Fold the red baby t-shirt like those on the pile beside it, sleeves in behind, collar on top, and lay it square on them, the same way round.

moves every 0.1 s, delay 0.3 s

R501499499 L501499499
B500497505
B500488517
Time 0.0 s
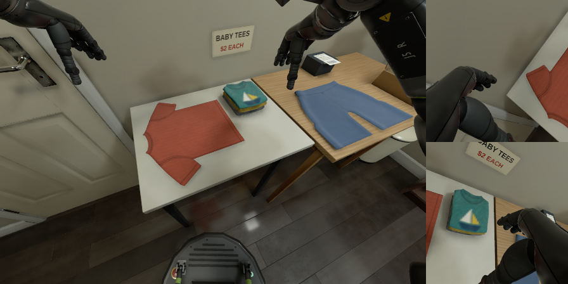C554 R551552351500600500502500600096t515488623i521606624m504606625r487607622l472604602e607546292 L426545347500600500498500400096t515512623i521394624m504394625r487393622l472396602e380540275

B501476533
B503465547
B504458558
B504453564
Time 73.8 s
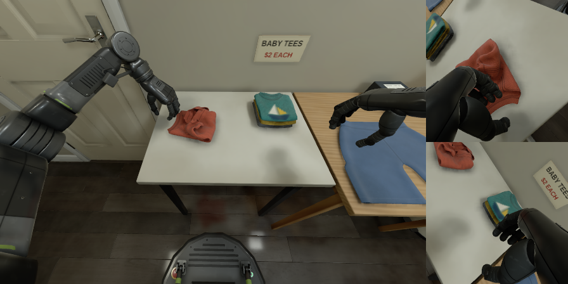C554 R584568311500600500452500588049t515515624i521579625m504579625r487579622l473582609e640548232 L457595357480598505405479522034t515477624i521429625m504428625r487428622l472426609e406560300

L519491495501497504500t500502500i500498500m500498500r500498500l500497500
L520492494501496505500t501505500i500494500m500495500r500494500l500494500
L522493494501496505500t501502500i500498500m500498500r500498500l500498500e512491507
L524495494501496505500t500507500i500493500m500493500r500493500l500494500
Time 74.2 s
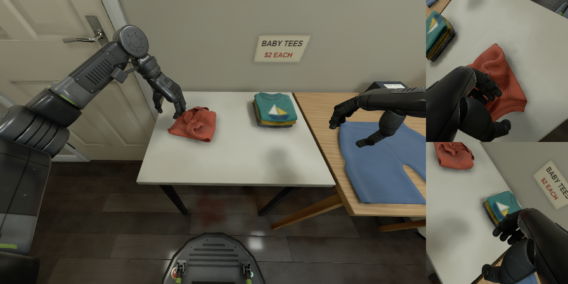C554 R584568311500600500452500588049t515515624i521579625m504579625r487579622l473582609e639548232 L463592356474596505405474518041t514481624i521425625m504425625r487425622l472423609e409558302

L526498494501496504500t500502500i500498500m500498500r500499500l500499500
L529500494501495504500t500507500i500493500m500493500r500493500l500494500
L531502494500495504500t500502500i500499500m500499500r500498500l500499500
L529503494500496503500t500507500i500493500m500493500r500493500l501496500
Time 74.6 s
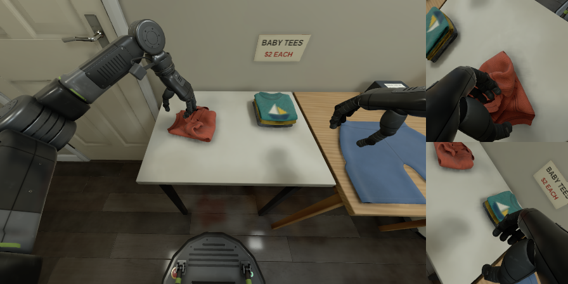C554 R584568311500600500452500588049t515515624i521579625m504579625r487579622l473582609e639548232 L472589353467594504407466512050t515485624i521421625m504421625r487420622l472418610e414554304

L525504495500496503500t500502500i500499500m500499500r500498499
L517505496501496503500t500507500i500493500m500493500r500493499l501495499
L509505497501497502500t500506500i500495500m500495500l500494498
L504508498t500505500
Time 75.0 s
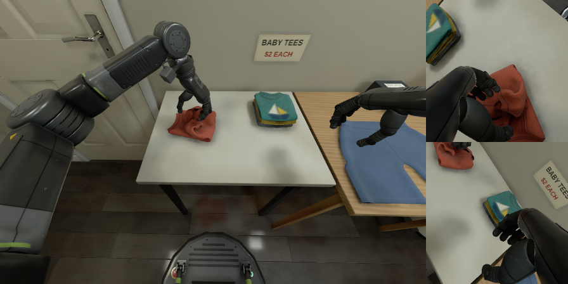C554 R584568311500600500452500588049t515515624i521579625m504579625r487579622l473582609e639548232 L485590351461592502408461506060t515491624i521416625m504416625r487415622l472414610e423553308

L502511499
L501512499
L500512499
L499511499e499503499
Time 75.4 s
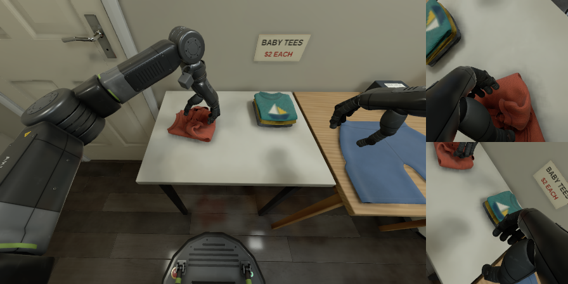C554 R583568311500600500452500588049t515515624i521579625m504579625r487579622l473582609e639548232 L490593350458591501409458501074t515498624i521409625m504409625r487408621l473407608e427554309

L498510499
L494505499
L489503500
L487501501
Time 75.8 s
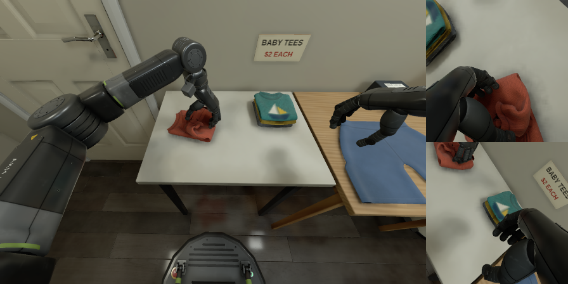C554 R583568311500600500452500588049t515515624i521579625m504579625r487579622l473582609e639548232 L490598350458591501409458502075t515498624i521409625m504409625r487408621l473406607e427557308

L487501500
L487500499
L487499499
L486499500
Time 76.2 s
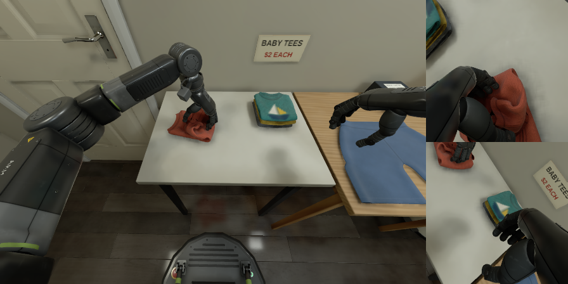C554 R583568311500600500452500588049t515515624i521579625m504579625r487579622l473582609e639548232 L487601350458591501409458502075t515498624i521408625m504409625r487408621l473406607e425558308

L487499500
L487499499
L487499499
L487499499
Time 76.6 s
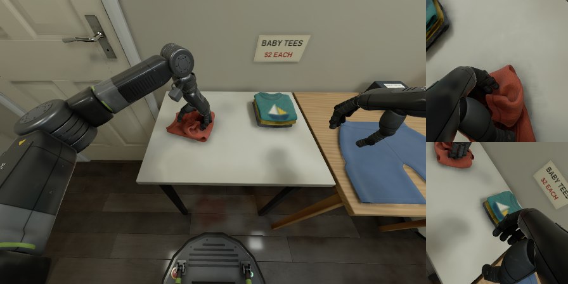C554 R583568311500600500452500588049t515515624i521579625m504579625r487579622l473582609e639548232 L482601351458591501409458502075t515498624i521408625m504408625r487408621l473406607e420559306

L487499499
L487498499
L487498498
L486499498
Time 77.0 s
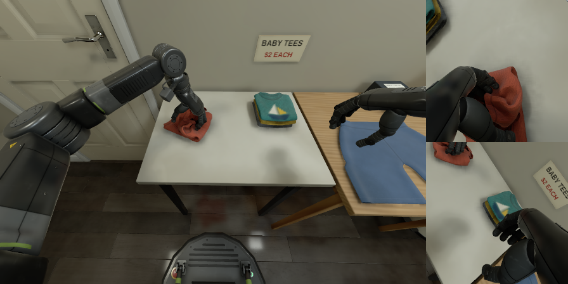C554 R583568311500600500452500588049t515515624i521579625m504579625r487579622l473582609e639548232 L477601351458591501409458502075t515498624i521408625m504408625r487408621l473406607e417559305

L486499498
L485499499
L485499498
L485500498e490497495
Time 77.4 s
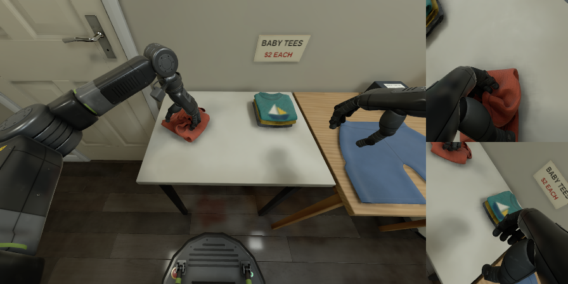C554 R584568311500600500452500588049t515515624i521579625m504579625r487579622l473582609e639548232 L471601350458591501409458502075t515498624i521408625m504408625r487408621l473406607e413559303

L484500498
L484499497
L484500497
L484500497
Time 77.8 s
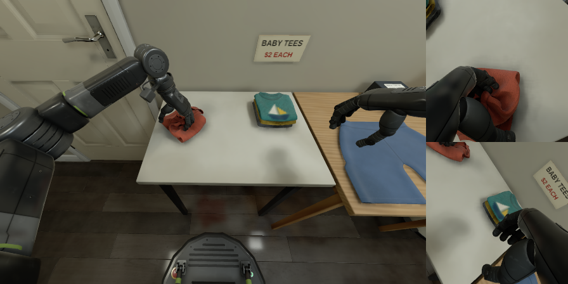C554 R584568311500600500452500588049t515515624i521579625m504579625r487579622l473582609e639548232 L465601350458591501409458502075t515498624i521408625m504408625r487408621l473406607e408559301

L485500497
L487499498
L489498498
L490497498
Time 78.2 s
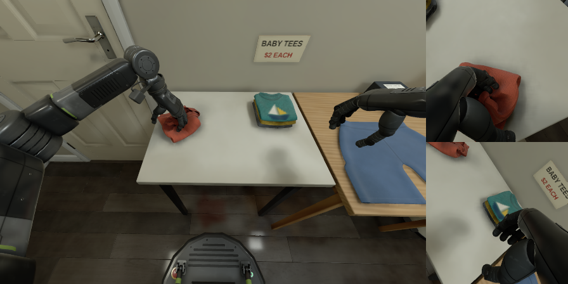C554 R584568311500600500452500588049t515515624i521579625m504579625r487579622l473582609e639548232 L459601349458591501409458502075t515498624i521408625m504408625r487408621l473406607e404559299

L491494499
L493489499
L494484499
L494481498
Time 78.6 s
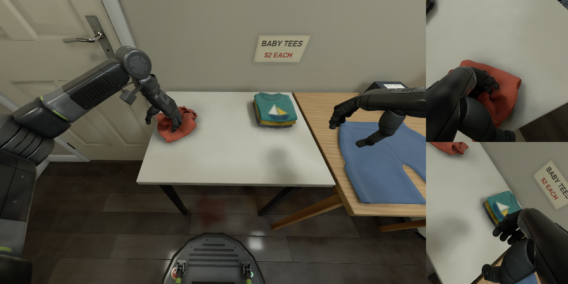C554 R584568311500600500452500588049t515515624i521579625m504579625r487579622l473582609e639548232 L454601349458591501409458502075t515498624i521408625m504408625r487408621l473406607e401559297

L495481499
L497487499
hold
hold
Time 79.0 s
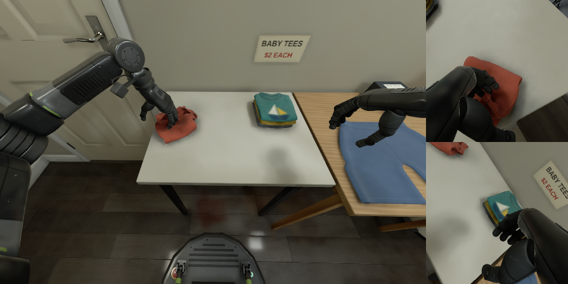C554 R584568311500600500452500588049t515515624i521579625m504579625r487579622l473582609e639548232 L452595349458591501409458502075t515498624i521408625m504408625r487408621l473406607e400557296

hold
hold
R491500501 L498497500500499499500l500501500
R483501503t500501500r500499500l500499500 L497494501500498499500r500502500l500502501
R476501505m500499500 L496493502500498498500t500495500i500502500m500501500r500506500l500505502
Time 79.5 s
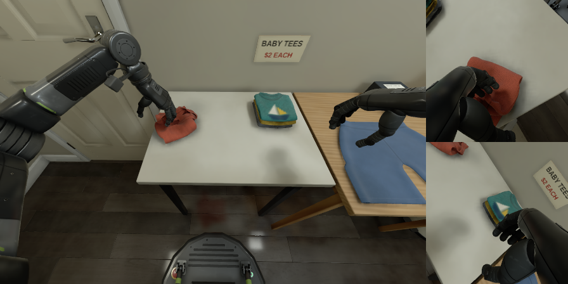C554 R584568311500600500452500588049t515515624i521579625m504579625r487579622l473582609e639548232 L451592349458591501409458502075t515498624i521408625m504408625r487408621l473406607e400555296

R472501506500501500500t500502500i500499500l500498500 L496492502500498497500t500498500m500502500r500502500l500501501
R468503507t500505500i499498500l500499500 L495491503500497497500t500494500i500503500r500504500l500504501
R465504508t500502500m500498500r500498500l500499500 L495490504501496497500t501488500i500507500m500505500r500503500l500504500
R462504509500501500500t500505500i500497500l500499500 L495489504501496496500t500498500i500501500m500501500r500502500l500501500
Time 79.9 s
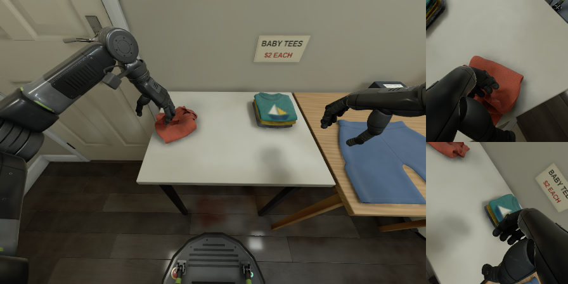C554 R578569313500600500452500588049t515515624i521579625m504579625r487579622l472581609e639550239 L450591349459591500409459500074t515497624i521409625m504408625r487410621l473408608e399555296

R461504510t500500501i500498500r500498500 L495489505500496496500t500493500i500504500m500503500r500504500l499501499
R459506510t500503500l500498500e478506545 L495490506500496496500t500505500i500499500r500499500l499495499
R457507511500501500500t500508499i500496500m500498500r500498500l500498500e475504545 L495491506501496496500t500502500i500502500m500503500r500500501l499496499e498495499
R455507512t500501499i500499500m500500501 L494491506501496495500
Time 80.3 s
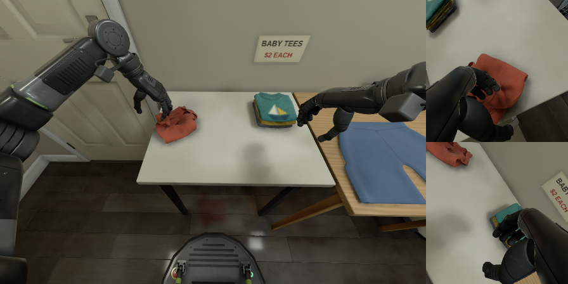C554 R563571317500600500453500588044t515518624i521577625m504577625r487577622l472580609e634554255 L449587351464593498407464495060t515488625i521414625m504412625r487414621l473416611e398554295

R455506512501501500500t500499500i500499500m500498500r500498500l500498500 L494491507501495495500t500499500i500502500m500503500r500502500
R456508511m500498500 L494493507500495496500t500497500m500501500l500500499
R457508512t500499501i500499500m500497500r500498500l500498500 L495494508500495496500t500489500i500505500m500502500r500503500l500502499
R457508512t500502500m500499500 L496495508501495496500t500500499i500501500m500501500l500500499
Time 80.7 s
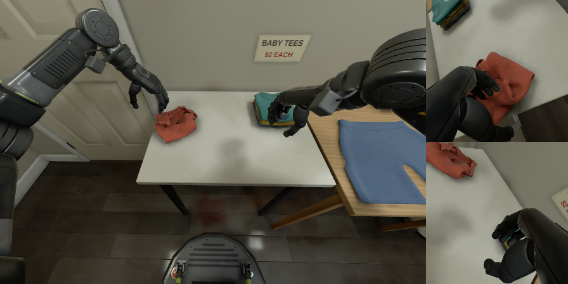C554 R545574322500600499454500589035t515524624i521573625m504576625r487575622l472578609e624557274 L447583354470595497405470489062t515491625i521415625m504414625r487414622l473414610e397552295

R457509512t500509498i500495499m500498499r500498500l500498500 L496495508502495496500t500491499i500506500m500504500r500503500l499501499
R460510511t500502500i500499500m500499500 L495495509501495496500t500502500i500502500m500502500l499494498
R462510511t500507499i500497500m500497500r500498500l500498500 L496495509501495497500t500495500i500503500r500503500l499499498
R464509510t500497501i500500501m500499501 L497496509501495497500t500502500m500503500l499500499
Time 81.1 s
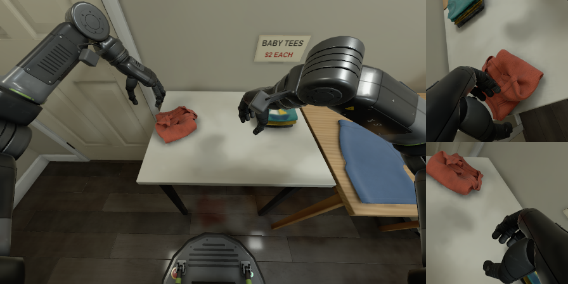C554 R527578327500600500455500589037t515521624i521573625m504573625r487574622l472576609e609559290 L445581357477597495405476482052t515485625i521418625m504416625r487417622l474418611e398552295

R467508510t500502500i500499500m500499500r500498500l500498500 L497497508501495497500t499500500i500502500r500503500l499495498
R470508509t500507499i500496499m500498499 L497497507501496498500t500498500m500501500l499499499
R473508508t500498500i500499500m500499500 L498497507501497498500t500493499i500504499m500501499l500503499
R478506506m500498500 L499498506501497498500t500499500i500501500m500501500l500504500
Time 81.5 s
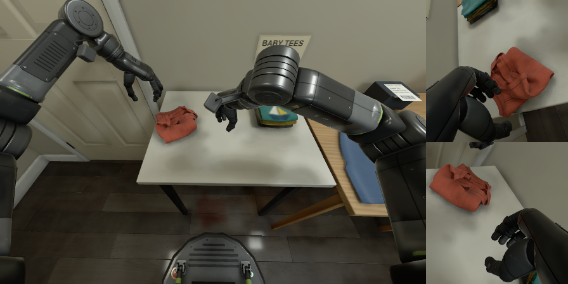C554 R510582333500600500455501589029t515527624i521570625m504571625r487572622l472574609e595560299 L444580362482598495405482474048t515483624i521421626m504419625r487420622l473418610e398552295

R483505505t500494501 L500499504501498498500t500502500m500502500l500503500
R491502502m500499500 L500498502l500501500
R498500500 L501498500500499500500
R501499499 Lm500501500
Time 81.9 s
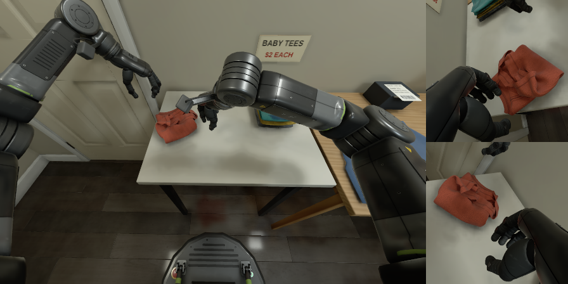C554 R498586337500600500455500589028t515527624i521569625m504570625r487570622l472572609e584561303 L443579365486599495406485469042t515479624i521424625m504421625r487422622l472419609e399552295

hold
hold
hold
R502499499
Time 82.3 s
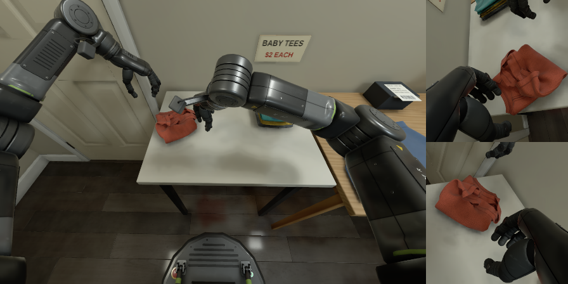C554 R496587337500600500455500589030t515524624i521569625m504569625r487570622l472572609e582561304 L442579366487599495406486467045t515483624i521423625m504423625r487422622l472420609e399552295

L502499499
R502498499
hold
hold
hold
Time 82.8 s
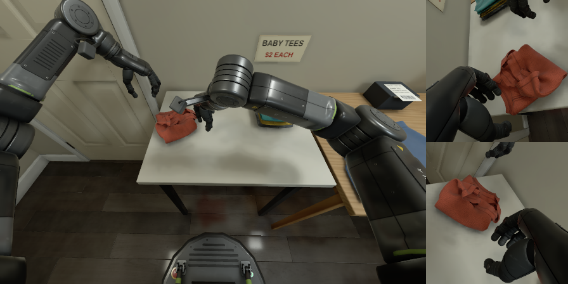C554 R496587337500600500455500589030t515524624i521569625m504569625r487570622l472572609e582561304 L443579366487599495406486467045t515483624i521423625m504423625r487422622l472420609e399552295

R500499502500499500500 L503499496501497499500
R499499506501497501500m500501500 L505500493502494498500i500501500r500501500
R498499508502496501500 L505501491502492498500
R498500510502496501500i500501500 L506501490502490497500
R497500510502496502500 L507501490503489496500
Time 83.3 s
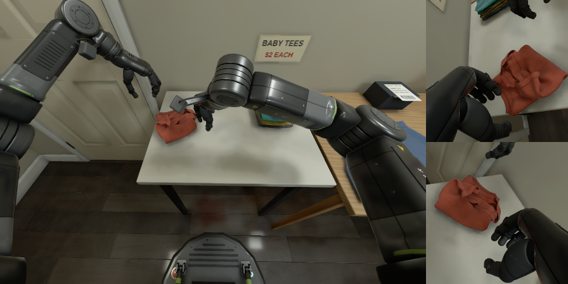C554 R496587338500600500454500589030t515524624i521569625m504569625r487570622l472572609e582561304 L443579366488599495407487466045t515483624i521423625m504423625r487422622l472420609e398552295

R497500511503495502500t500499500r500501500l500501500 L507503489503488496500l500501500
R497501512503494502500 L508504489503486496500t500499500m500501500
R497501513503494502500m500501500 L508504489503485496500t500500501m500500501r500501500e486503486
R497502513503493503500 L508504489503484495500t500495500i500503500m500501500e486502485
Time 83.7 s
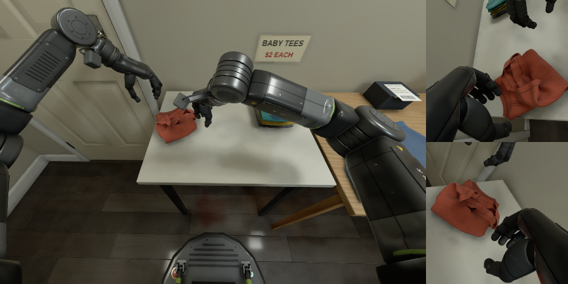C554 R494587342498600502449497586031t515524624i521570625m504570625r487570622l472572609e582562304 L446581362492600497412492453045t515483624i521424626m504423625r487423622l472420609e393555290

R496502513503493503500t500499500i500501500r500501500 L509505489504484495500t500499500i500501500l500501500
R496502513504493502500 L509506489504484495500
R495502512504493503500m500501500l500501500 L510506490504483495500t500501500m500501500r500501500
R495503511503493503500 L510506490504483496500
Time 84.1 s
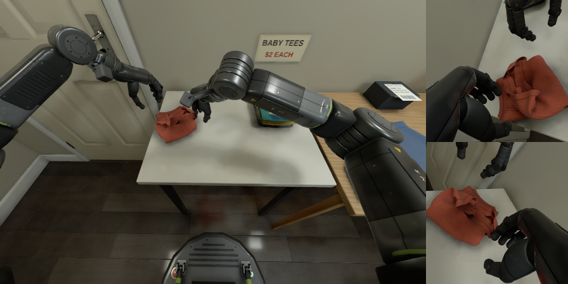C554 R492588348495600506441492580032t515523624i521570625m504571625r487571622l472573609e583563304 L449583358499600501424500435044t515482625i521424626m504424626r487423622l472421609e386557283

R495504512503492503500i500501500 L511507491505483497500
R494505512503492504500 L512508491506483497500
R494507512504493504500t500499500 L511509491506483497500t500499500l500501500
R495508511504493504500 L510509492506483498500
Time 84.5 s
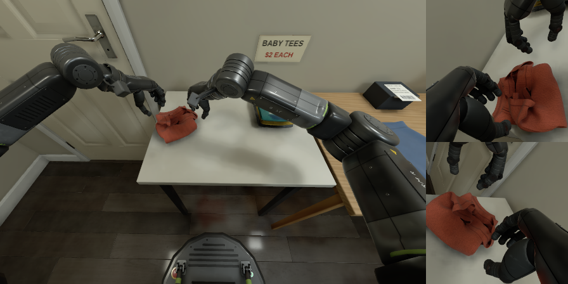C554 R490590354491599510433486573034t515522624i521571625m504572625r487572622l472574609e582565304 L453586354505600508443509418042t515482624i521425626m504425625r487424622l472422609e382559278

R496508509503493503500 L509509493506483498500
R497508506503493503500 L507509495505484498500
R497509503502494503500 L505510496505486498500
R499509502501496502500 L503510498503492499500
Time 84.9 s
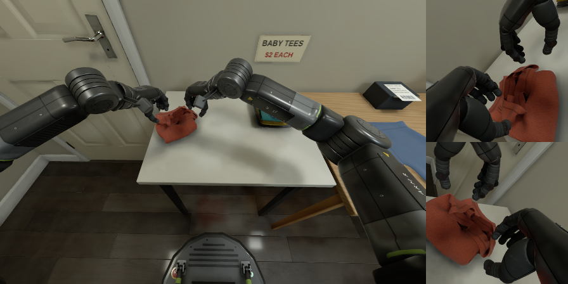C554 R487593360484598514426479564035t515522624i521572625m504572625r487572622l472574609e581568303 L457590351505598518466519408041t515481624i521425626m504425625r487424622l472423609e382562277

R500509501 L502510499e501502501
R500510500 L501509499
R500510499 L501509500
R500509499 L501510500
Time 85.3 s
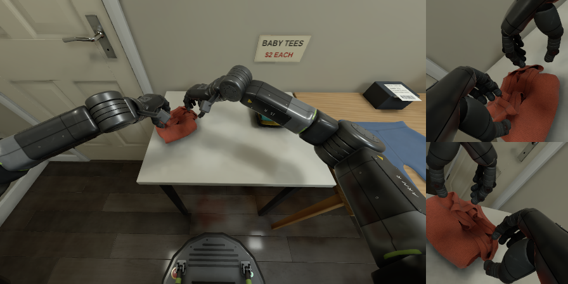C554 R485597362480597515422475557035t515522624i521572625m504572625r487572622l472574609e580571303 L459595350504597525485526405041t515481624i521425626m504425625r487424622l472423609e383567278

R500509499 L501509500
R501508500 L501508500
R501506500 L501505500
R501503499 L501503499
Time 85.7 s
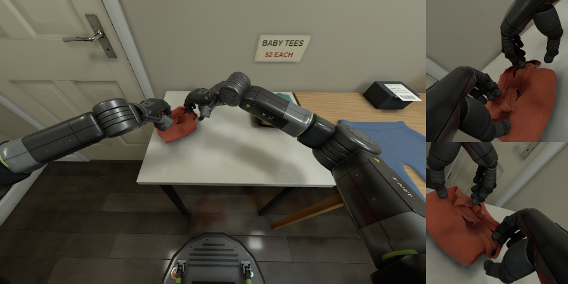C554 R485602362479597515422475557035t515522624i521572625m504572625r487572622l472574609e580574302 L459599350504597525485525405041t515481624i521425626m504425625r487424622l472423609e383568278

hold
hold
R501499499
Rr500498500l500498500 Lt500498500i500503500m500503500r500503500l500502500
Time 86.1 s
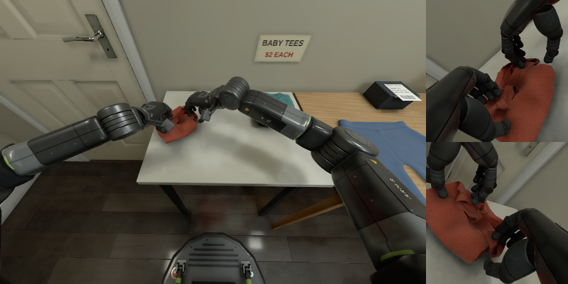C554 R485605363480597515422475557035t515522624i521572625m504572625r487572622l472574609e580575301 L459602351504597525485525405041t515481624i521425625m504425625r487424622l472423609e384569277

Rt501505499i500497499m500499499r500494500l500494500 Lt501491498i500505499m500503499r500506500l500506500
Rt500502500i500498500m500498500r500499500l501499500 Lt501481496i500510498m500505499r500506500
Rt501506499i500497500r500496500l501496500 L501499499t502477494i500512497m500506498r500505500l500505500
Rt500500501i500500501r500501500l501500500 Lt501482495i500510498m500506499r500504500l500503500
R500499500t500503500i500498500r500497500l500497500 Lt501491498i500506499m500505499r500504500l500504500
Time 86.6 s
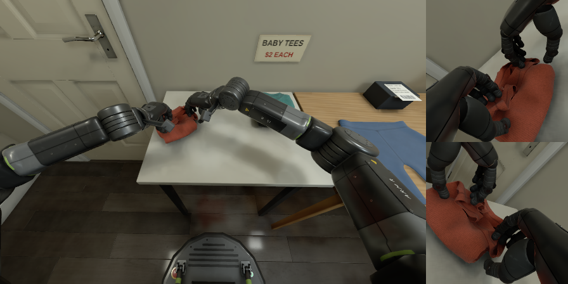C554 R485605363480597515422475557032t515523624i521571625m504571625r487569622l472571609e580575301 L459602351504597525484525405033t516476624i521429625m504428625r487428622l472427609e384569277

Rt501512497i500493498m500496499r500497500l500497500 Lt499502502i500501501r500505500l500505500
Rt500503500i500497500m500499500r500498500l500499500 Lt499507503i500499501m500502500r500505500l500505500
R501499499t499497500i500501500m500499500r500502500l500502500 L501499499t499508503i500498501m500501501r500504500l500504500
Rt499494502i500503501r500500499l500500499 Lt499506502i500498501m500500501r500502500
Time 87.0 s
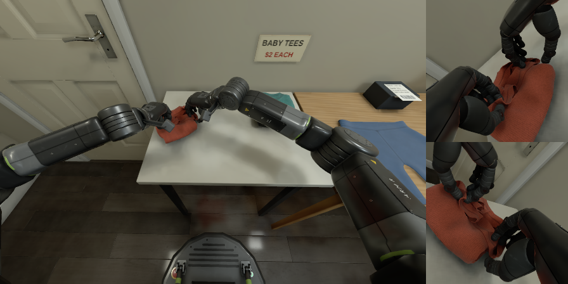C554 R485605363480597515422475557028t515526624i521569625m504570625r487567622l473569609e580575302 L459602351504597525485525405004t517456619i521440623m504434623r487434622l472431609e384569277

Rt500506498i500496499m500497499r500496500l500496500 Lt499507502i500496501m500499501r500498500l500498500
Rt502518495i500490498m500495499 L501499500t499509502i500495501m500497501r500494500l500495500
Rt502522493i500489497m500494498 Lt500509502i500495501m500497501r500494500l500494500
Rt500495502i500502501m500501501r500501500l500501500 L501499499
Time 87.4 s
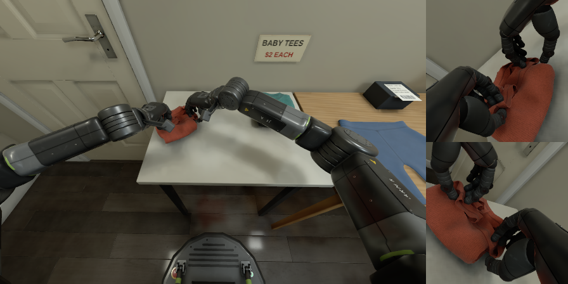C554 R485605363480597515422475557026t515527624i521568625m504568625r487567621l473568609e580575302 L459602351504597525484525405013t515464622i521438624m504435624r487438622l472436609e384569277

R501499499t499495503i500502501m500500501r500498500l500498500
Rt500500501i500498500m500499500 Lt500499500i500502500m500502500r500501500l500501500
Rm500497499r500496500l500496500 L501499499
Rt501514495i500492498m500495499r500497500l500497500 L501500499t500498500i500501500m500501500r500505500l500505500
